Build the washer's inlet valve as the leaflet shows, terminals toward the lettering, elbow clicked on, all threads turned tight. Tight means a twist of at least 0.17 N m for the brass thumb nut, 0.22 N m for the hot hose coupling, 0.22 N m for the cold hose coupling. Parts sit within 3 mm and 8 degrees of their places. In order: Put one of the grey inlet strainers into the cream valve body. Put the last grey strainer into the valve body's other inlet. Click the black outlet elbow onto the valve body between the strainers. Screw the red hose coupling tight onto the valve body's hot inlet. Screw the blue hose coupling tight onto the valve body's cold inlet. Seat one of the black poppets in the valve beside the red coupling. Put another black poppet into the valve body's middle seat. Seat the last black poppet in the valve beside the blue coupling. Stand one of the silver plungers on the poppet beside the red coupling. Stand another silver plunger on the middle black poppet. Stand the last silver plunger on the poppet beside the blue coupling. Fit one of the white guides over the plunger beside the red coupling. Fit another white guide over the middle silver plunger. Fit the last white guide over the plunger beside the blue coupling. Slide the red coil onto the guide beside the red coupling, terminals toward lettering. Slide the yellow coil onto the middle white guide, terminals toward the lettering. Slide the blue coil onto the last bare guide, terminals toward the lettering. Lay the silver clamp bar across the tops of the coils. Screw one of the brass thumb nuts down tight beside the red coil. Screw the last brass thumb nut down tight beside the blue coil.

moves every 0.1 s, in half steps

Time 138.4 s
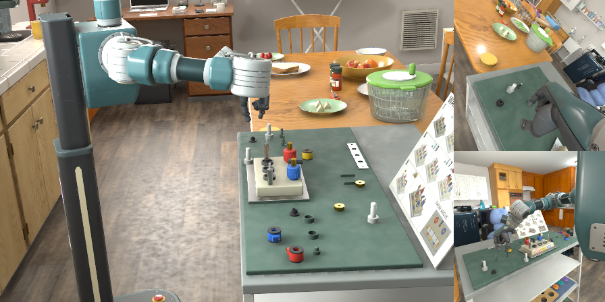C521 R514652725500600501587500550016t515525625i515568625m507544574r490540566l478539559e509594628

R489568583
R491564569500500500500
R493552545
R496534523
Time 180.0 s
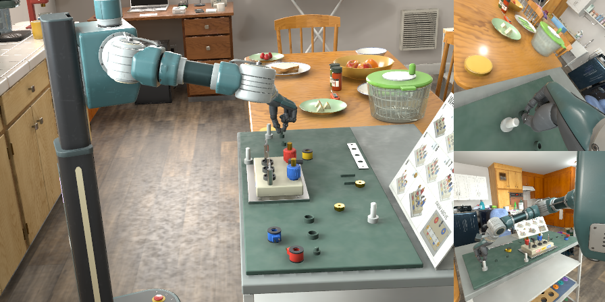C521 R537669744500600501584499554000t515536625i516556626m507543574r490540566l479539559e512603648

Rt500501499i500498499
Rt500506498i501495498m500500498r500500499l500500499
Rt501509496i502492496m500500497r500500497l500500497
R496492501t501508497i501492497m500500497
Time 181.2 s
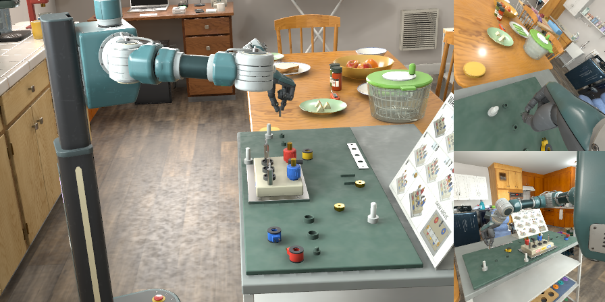C521 R534646730501600501584499554000t515537624i516555625m507543565r490540558l479541552e511592635

R480490392e464488394
R478498393500502500500m500501498r499501499l500501499e455488393
R480500392
R480498392500502500500
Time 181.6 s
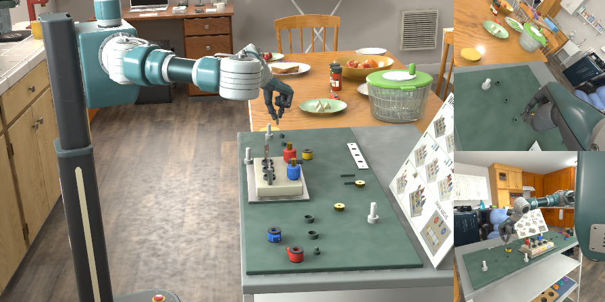C521 R531645706501600502585498553000t515537624i516555625m507544563r490542557l478541551e502590612

R479500390m500501499r500501499
R480500392
R480500392499502498500
R480500392
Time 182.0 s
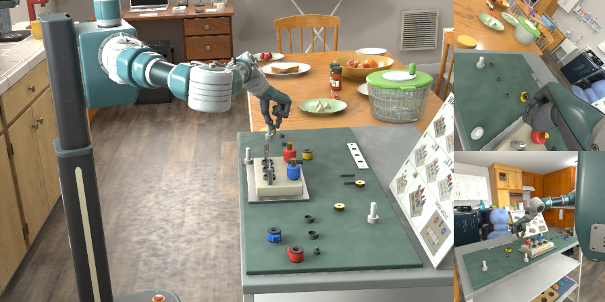C521 R527646683502600502586497552000t515537624i516555625m507545562r490542556l478542551e485589592

R480498392
R480498392500502500500
R479500390
R479502390500502500500
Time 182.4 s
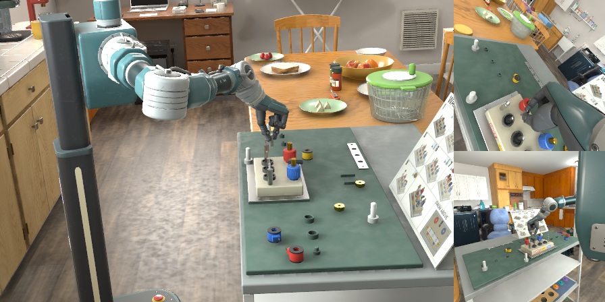C521 R523646660503600502586496551000t515537624i516555625m507545562r490542556l478542551e461588578

R482500392
R484508402500502500500e397492474
R485524416e418498485
R490534442
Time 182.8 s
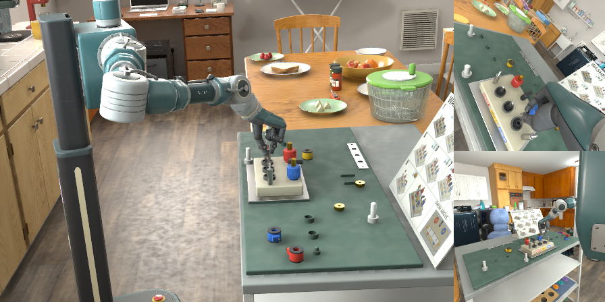C521 R520649640503600503587496550000t515537624i516555625m507545562r490542556l478542551e440586572

R494532470
R497520492
R498508501
R498502501
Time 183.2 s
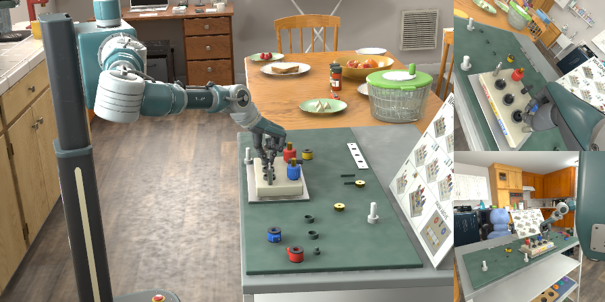C521 R520653638503600502587496550000t515537624i516555625m507545562r490542556l478542551e438585572

hold
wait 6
R499500504
hold
hold
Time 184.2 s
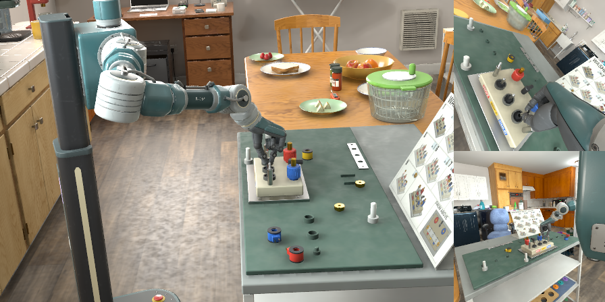C521 R520653638503600502587496550000t515537624i516555625m507545562r490542556l478542551e438585572

hold
R499502504498500501500
R499504504496502501500
R499508504
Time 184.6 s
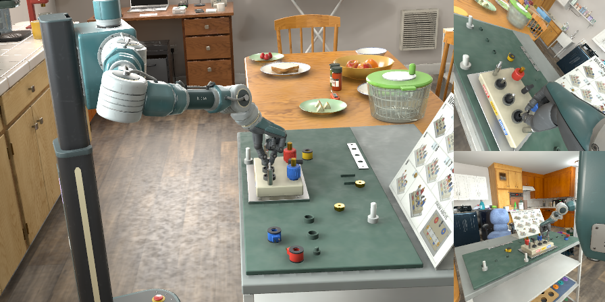C521 R520653638502600501587498549000t515537624i516555625m507545562r490542556l478542551e439585572

R499510504498500501500
R499510503
R498510501
R498510501
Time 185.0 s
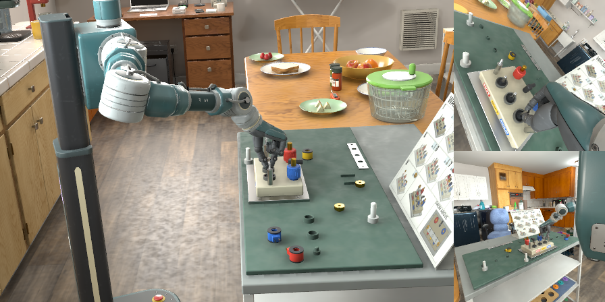C521 R520656638502600500587498549000t515537624i516555625m507545562r490542556l478542551e440585572

R499510503
R499510503
R499508503
hold
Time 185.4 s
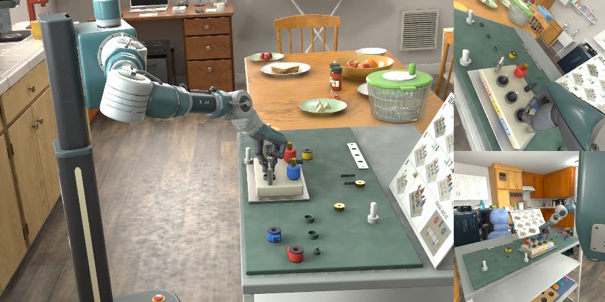C521 R520658639502600500587498549000t515537624i516555625m507545562r490542556l478542551e441585572

hold
hold
hold
Rt501504499i501496499
Rt501500500i500499500
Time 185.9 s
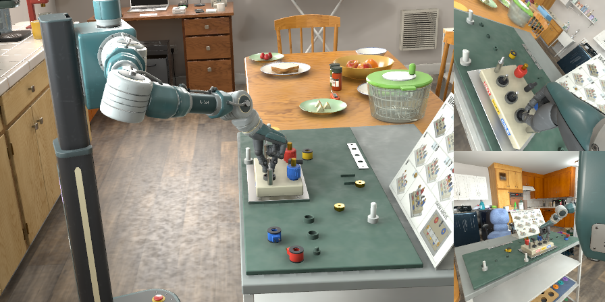C521 R520658639502600500587498549000t515537624i516556625m507545562r490542556l478542551e441585572

Rt500499500i500501500
Rt500498500i500501500
Rt500498500i500502500
R496498501t500497500i500503500
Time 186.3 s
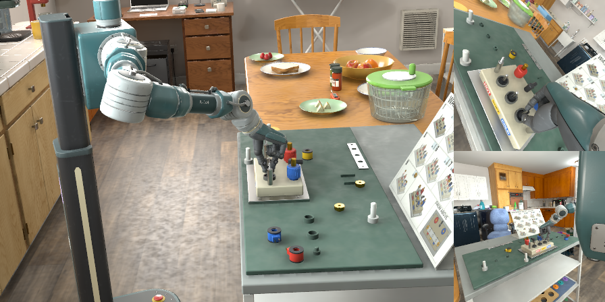C521 R520658639502600500587498549002t515535624i516558626m507545562r490542556l478542551e441585572

R496488501t500492500i499509500m500499504r500500503l500499501
R496476506t500492500i499509500m500500505r500499504l500498505
R495458521m499499508r500497504l500499504
R489446540m499500504r500499505l500499503
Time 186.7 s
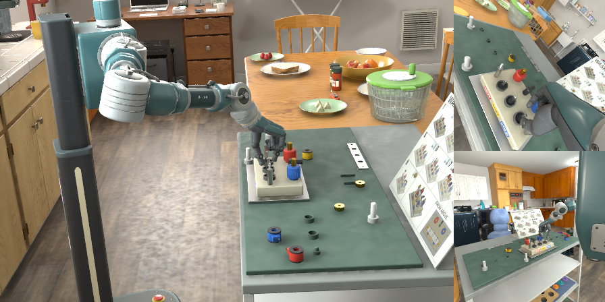C521 R520652641502600500587498549014t515527624i515567626m506544569r490540560l478540555e440585572

R483454566m499501503l500500502
R477472589m500500502r500500504
R475488601501500502500m500500502r500500502l501500502
R476496604m500500502r500500502
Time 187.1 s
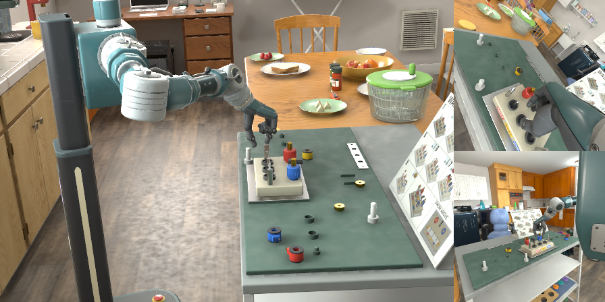C521 R515646659501600501587499549015t515526624i515567626m506544571r490540565l478540557e451586574

R474500605m500500502r500500502l501500502
R474502605
R474510603e612508555
R474520599m500499501l500499501
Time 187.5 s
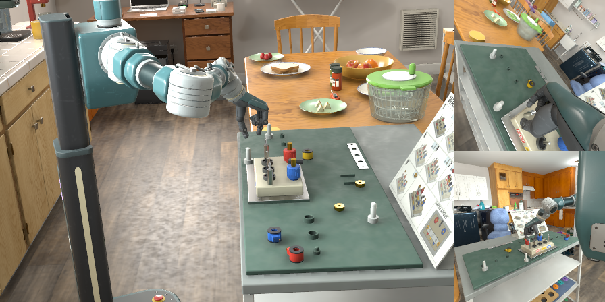C521 R510648680501600501587499549015t515526624i515567626m506544573r490540566l479540559e474589584

R479536582
R482548562m500500501
R487540534m500500501
R493524515
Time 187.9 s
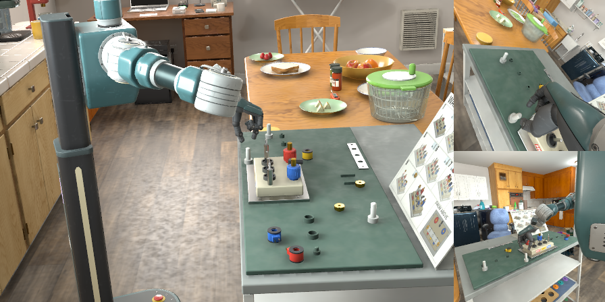C521 R507656692501600500587499549014t515526624i515567626m506543574r490540566l479539560e489594596

R497510503
hold
hold
R496500501
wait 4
R498510501501500502500
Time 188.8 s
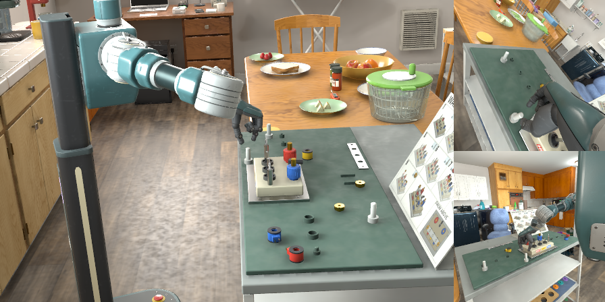C521 R507657692501600501587499549014t515526624i515567626m506543574r490540566l479539560e489595597

R497520499
R497526499
R497526499
R496524501
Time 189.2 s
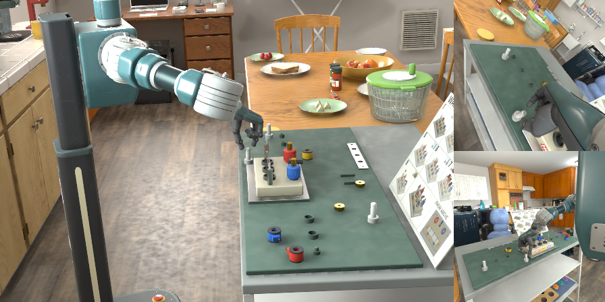C521 R507662691500600501587500549014t515526624i515567626m506543574r490540566l479539560e489597597

R497520503
R499516503
R498512501
hold
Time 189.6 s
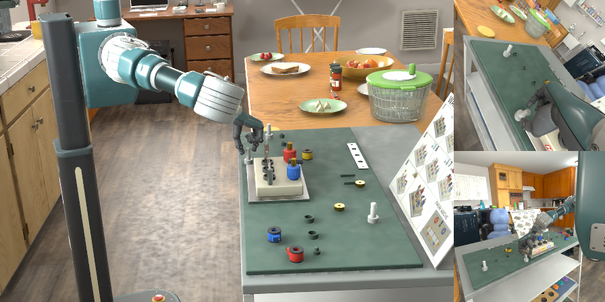C521 R507666691500600501587500549014t515526624i515567626m506543574r490540566l479539560e489598597

hold
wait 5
Rt500505500i500495500
hold
Rt500505500i500494500
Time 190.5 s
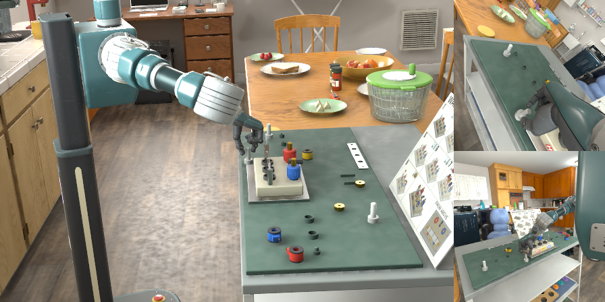C521 R507666691500600501587500549009t515530624i515564626m506543574r490540566l479539560e489598597

Rt500504500i501494500
Rt500504500i501494500
Rt500504500i501494500
Rt500502500i500497500
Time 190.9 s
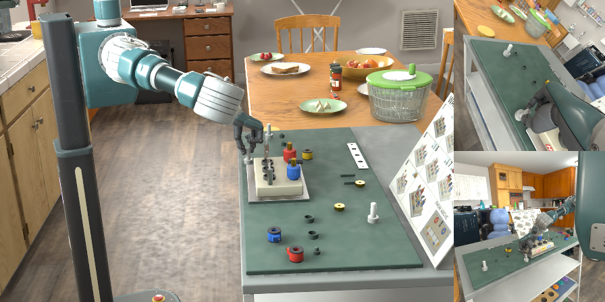C521 R507666691500600501587500549003t515533625i516559626m506543574r490540566l479539560e489598597

Rt500506498i500493497m500500499r500500499
Rt501512496i502487495m500500497r500500497l501500498
Rt501517494i503483493
R496492499m500500497r500500497l501501497
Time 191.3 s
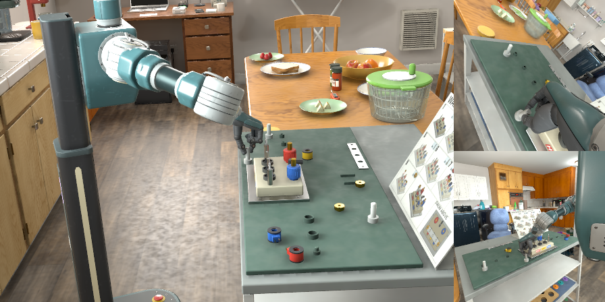C521 R507666691500600501587500549001t515534624i516557625m506544572r490540564l479539558e489598597

R496480499t502517494i503483493m500500497r500500497l501500497
R498458501m500500497r500500497l501500497
R501432502m500500497r500500497l500500498e495468491
R505414490m500500497r500500497l500500498e482456481
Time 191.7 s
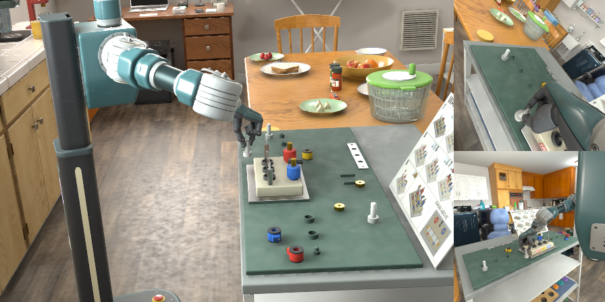C521 R507658691500600501587499549000t515535624i517557625m506544569r490540561l479539555e489595596

R513408470499506498500e465454462
R522414449499510498500m500500497r500501497l500501498
R530424432501514497500
R536444419501514497500m500500497
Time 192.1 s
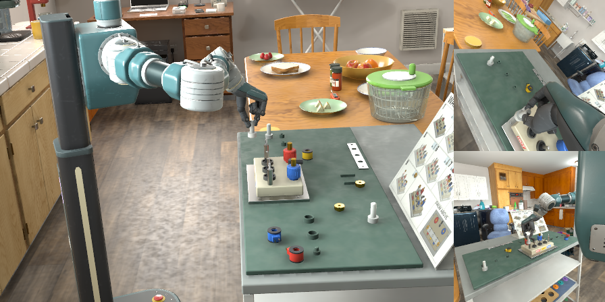C521 R512640681502600501590498544000t515535624i517557625m506544565r490541558l479540552e478587587

R538468412501516497500
R534498424501514497500m500501498r499501499l500501499
R523528447499510498500
R513542472500506500500
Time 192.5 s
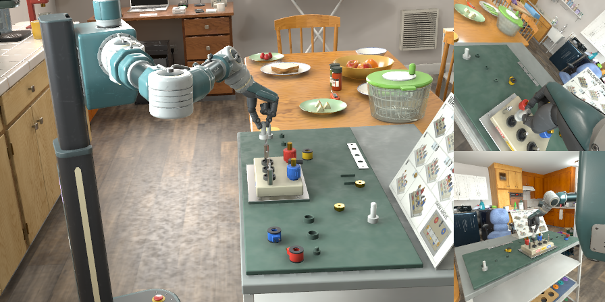C521 R519639665503600502594496535001t515535624i517557625m506545563r490541557l478541551e464587579

R505536490t503517494r500502499l500501499
R500520500
R496508501
hold
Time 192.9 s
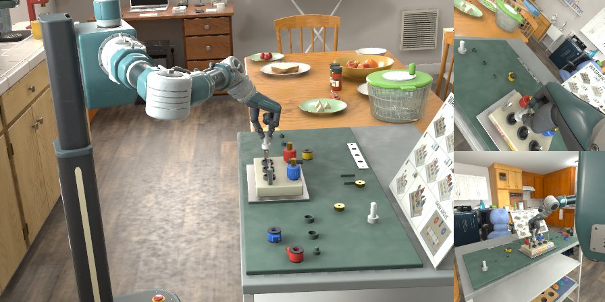C521 R520644664503600502594497534001t515535624i517557625m506545563r490543556l478542551e463588578

hold
hold
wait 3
R499502504
R501504504
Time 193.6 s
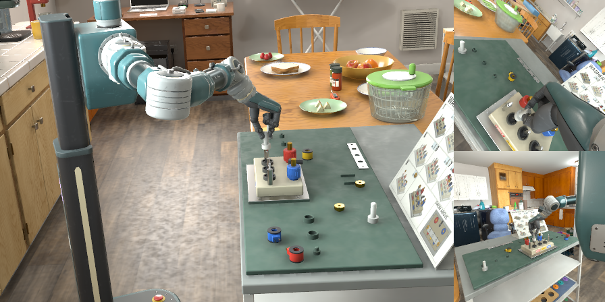C521 R520644664503600502594496534001t515535624i517557625m506545563r490543556l478542551e463588578

R501508502
R498508501
R496510501
R496512501
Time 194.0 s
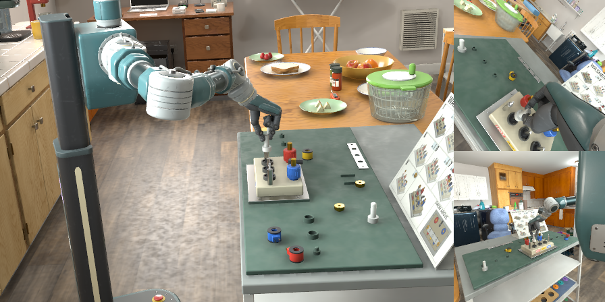C521 R520646664503600502594496534001t515535624i517557625m506545563r490543556l478542551e463588578

R497516503
R499518503
R498520501
R496522501
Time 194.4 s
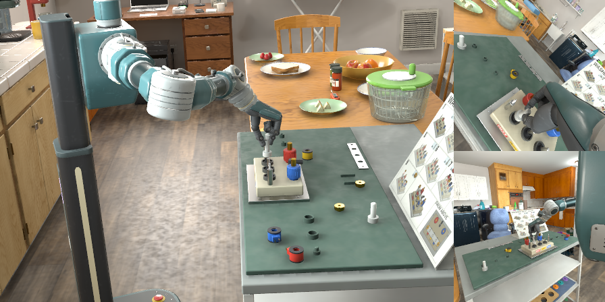C521 R520651664503600502594497534001t515535624i517557625m506545563r490543556l478542551e464589579

R496520501
R498518501
R498514501
R498510501t504517494
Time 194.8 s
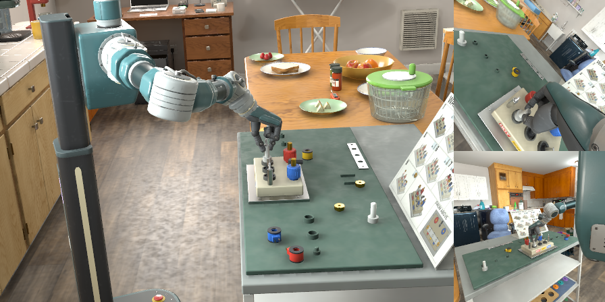C521 R520654664503600502594497534001t515535624i517557625m506545563r490543556l478542551e465589579

hold
hold
hold
hold
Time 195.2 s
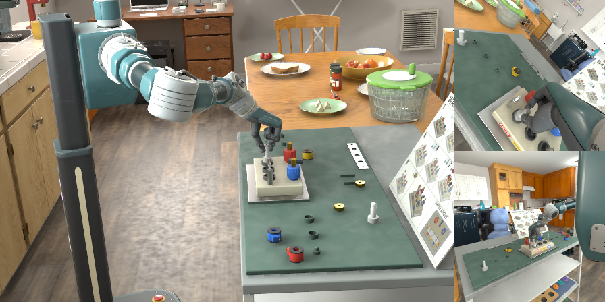C521 R520655664503600502594496534001t517535624i517557625m506545563r490543556l478542551e465589579

Rt501509497i501491497
Rt499500500i500499500
Rt500499500i500501500
Rt500499500i500502500
